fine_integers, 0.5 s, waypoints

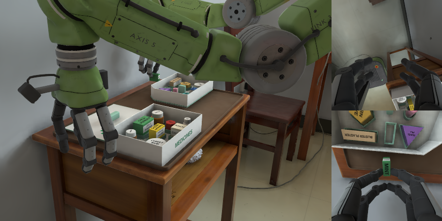R 678 -258 76, 18 2 -98, -11 99 0, 10, tips 18 -13 146, 18 14 146, -18 6 143, -18 -6 143. L 390 402 130, 0 0 -100, 94 -34 0, 64, tips 18 40 147, 18 -40 147, -18 -40 146, -18 40 146. Base. Camera 30 767 405, 45 -81 -37, -87 -49 2
67820,-25773,7627,-1641,29593,104,1026,1842,-1256,14613,1842,1370,14590,-1842,563,14266,-1842,-570,14280,38969,40162,12972,25664,18085,-31,6379,1842,3980,14666,1842,-3999,14681,-1842,-3956,14608,-1842,3984,14618,0,0,0

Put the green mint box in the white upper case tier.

61784,-25611,11214,-145,29988,-856,0,1842,39,14035,1842,-475,13716,-1842,-440,13854,-1842,479,13793,38942,40171,12978,25662,18086,-27,6378,1842,4026,14672,1842,-3995,14683,-1842,-3988,14611,-1842,4017,14621,-3,-4,-1
